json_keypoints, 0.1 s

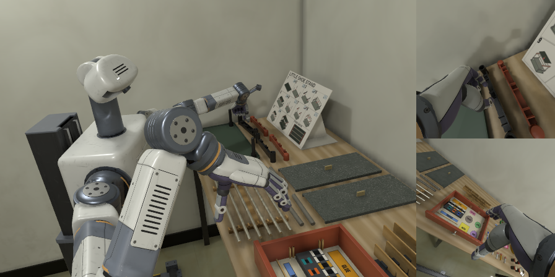R 412 -325 1184, 5 3 -100, 95 29 6, 96, tips 15 -12 123, 21 106 124, 4 106 125, -13 107 122, -28 104 102. L 433 865 873, 21 6 -98, 35 -93 2, 19, tips 15 -23 124, 15 -70 125, 7 -43 74, -10 -40 66, -21 -39 60. Base. Camera 411 -841 1572, -10 90 -42, 99 6 -11
{"right": {"points": [405.3, -328.6, 1303.3, 356.4, -341.7, 1180.1, 467.1, -307.9, 1187.1], "thumb": [15.0, -12.0, 123.1], "index": [21.1, 105.6, 124.2], "middle": [4.0, 106.3, 125.3], "ring": [-12.5, 106.7, 121.6], "little": [-28.1, 104.4, 102.2]}, "left": {"points": [407.5, 857.4, 990.1, 440.0, 846.5, 873.4, 426.3, 882.7, 872.7], "thumb": [14.9, -23.0, 124.5], "index": [14.9, -70.1, 125.2], "middle": [6.6, -43.4, 74.3], "ring": [-9.8, -40.2, 65.9], "little": [-21.5, -38.9, 59.7]}, "base": [0.0, 0.0, 0.000]}

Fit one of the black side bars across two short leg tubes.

{"right": {"points": [404.3, -328.5, 1303.6, 355.5, -341.6, 1180.3, 466.2, -307.7, 1187.4]}, "left": {"points": [408.6, 857.1, 991.2, 440.3, 847.3, 874.3, 426.5, 883.4, 873.9], "thumb": [15.1, -23.1, 124.5], "index": [15.5, -70.4, 125.4], "middle": [6.5, -43.4, 74.4], "ring": [-9.7, -40.4, 65.5], "little": [-21.1, -39.7, 59.0]}, "base": [0.0, -0.1, 0.000]}
